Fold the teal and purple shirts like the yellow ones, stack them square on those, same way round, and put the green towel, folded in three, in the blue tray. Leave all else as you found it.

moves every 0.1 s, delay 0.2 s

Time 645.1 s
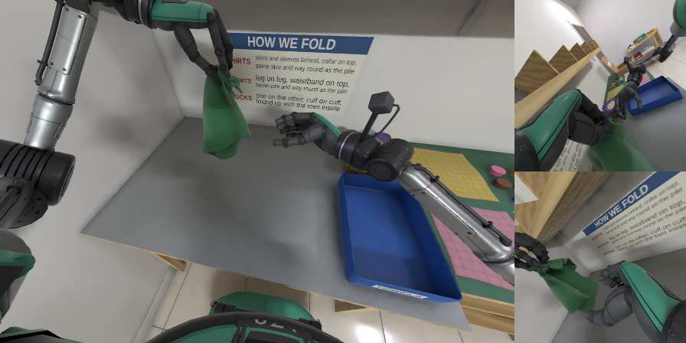C549 R511563332405526515516500599060t515509625i521584626m504584625r487585621l472587609e606578239 L481532343542591501409542498002t521468625i522449626m503453626r487453621l473451609e404552292 E509543

hold
hold
hold
hold
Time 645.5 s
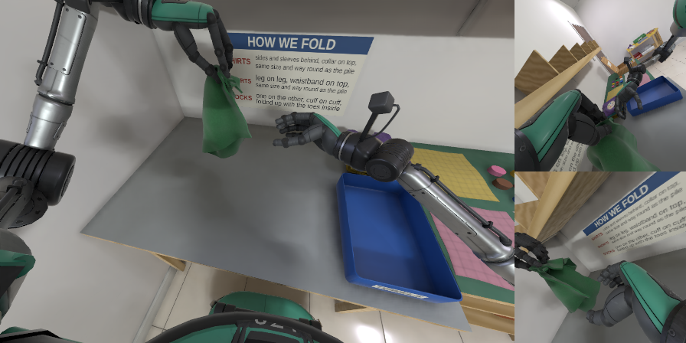C549 R511563332405526515516500599060t515509625i521584626m504584625r487585621l472587609e606578239 L480532343542591501409542498002t521468625i522449626m503453626r487453621l473451609e404552292 E509543

hold
hold
hold
hold
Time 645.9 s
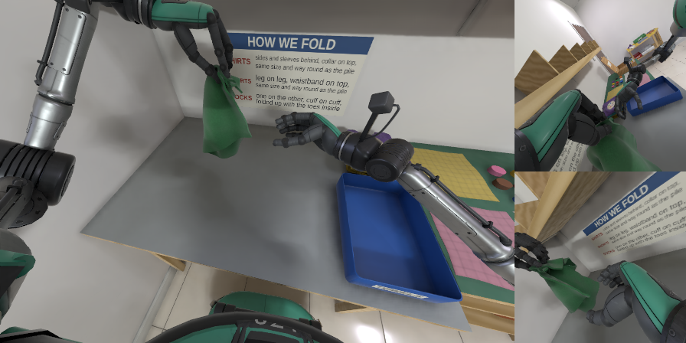C549 R511563332405526515516500599060t515509625i521584626m504584625r487585621l472587609e606578239 L480532343542591501409542498002t521468625i522449626m503453626r487453621l473451609e404552292 E509543

hold
hold
hold
hold
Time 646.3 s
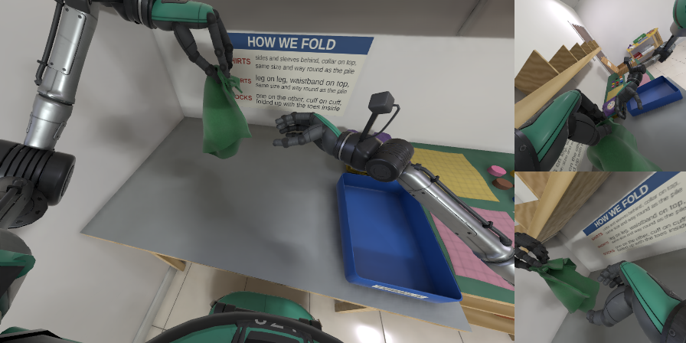C549 R511563332405526515516500599060t515509625i521584626m504584625r487585621l472587609e606578239 L480532343542591501409542498002t521468625i522449626m503453626r487453621l473451609e404552292 E509543

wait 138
R495500501500500501500t500504500i500497500m500495500r500495500l500496500
R490500504t500505500l500495500
R483500507t500505500i500497500m500495500r500495500
R478500508501500501500t500504500i500496500m500497500r500496500l500497500 L500500500
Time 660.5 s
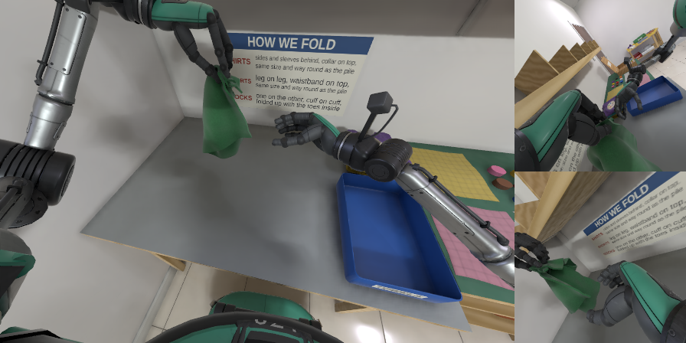C549 R509563333405526515516500599054t515512625i521582626m504581625r487581622l472583609e604579240 L480532343542591501409542498002t521468625i522449626m503453626r487453621l473451609e404552292 E509543

R476502508i500498500m500499500
R476502508t501511499i500494499m500496499
R476502507t500501500i500498500m500499500
R475503505
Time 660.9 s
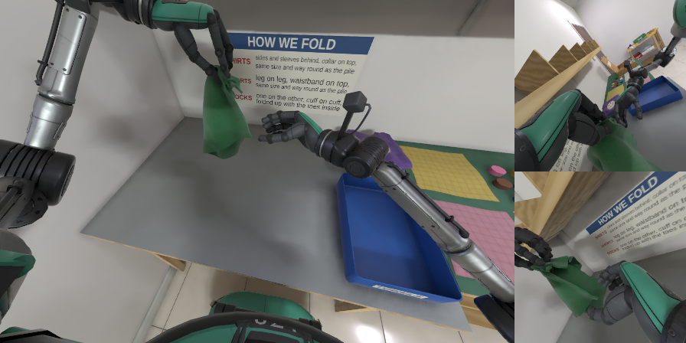C549 R500563336404525515516499599046t515517624i521578626m504578625r487578622l472580609e596584246 L481532343542591501409542498002t521468625i522449626m503453626r487453621l473451609e404552292 E509543

R476504505
R476505504
R480505504
R485504502
